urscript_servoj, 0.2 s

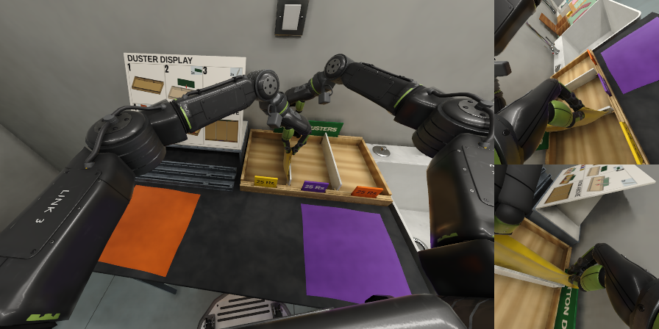R joints 98 40 -97 58 119 -57 -54, 658 -256 148, 19 -6 -98, 48 87 5, 0, tips 16 37 125, 25 48 125, 4 47 125, -10 43 56, -22 42 51. L joints 94 -8 -86 56 111 -62 -36, 479 -210 148, 3 -2 -100, 10 99 -2, 0, tips 15 -36 125, 24 -49 125, 8 -49 127, -10 -43 56, -22 -42 51. Torso joints 398. Base. Head -8 47. Camera 103 -15 509, 67 -9 -73, -14 -99 0
servoj([1.7069, 0.6995, -1.6945, 1.0037, 2.0787, -0.9896, -0.9459]) # right
rq_move(255) # right
set_thumb([0.016, 0.037, 0.125]) # right
set_index([0.025, 0.048, 0.125]) # right
set_middle([0.004, 0.047, 0.125]) # right
set_ring([-0.010, 0.043, 0.056]) # right
set_little([-0.022, 0.042, 0.051]) # right
servoj([1.6356, -0.1421, -1.5059, 0.9798, 1.9354, -1.0749, -0.6340]) # left
rq_move(255) # left
set_thumb([0.015, -0.036, 0.125]) # left
set_index([0.024, -0.049, 0.125]) # left
set_middle([0.008, -0.049, 0.127]) # left
set_ring([-0.010, -0.043, 0.056]) # left
set_little([-0.022, -0.042, 0.051]) # left
set_torso([0.398])
set_base([0.000, 0.000, 0.0000])
set_head([-0.1403, 0.8185])

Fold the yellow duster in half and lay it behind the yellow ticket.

servoj([1.6744, 0.6862, -1.6954, 1.0116, 2.0662, -0.9520, -0.9384]) # right
set_thumb([0.017, 0.059, 0.117]) # right
set_index([0.021, 0.039, 0.121]) # right
set_middle([0.005, 0.038, 0.120]) # right
set_ring([-0.011, 0.043, 0.056]) # right
set_little([-0.021, 0.041, 0.052]) # right
servoj([1.6051, -0.1102, -1.5217, 1.0128, 1.9242, -1.0496, -0.6448]) # left
set_thumb([0.017, -0.057, 0.118]) # left
set_index([0.021, -0.040, 0.121]) # left
set_middle([0.006, -0.039, 0.121]) # left
set_ring([-0.010, -0.044, 0.056]) # left
set_little([-0.021, -0.042, 0.051]) # left
set_torso([0.396])
set_base([0.000, 0.000, -0.0003])
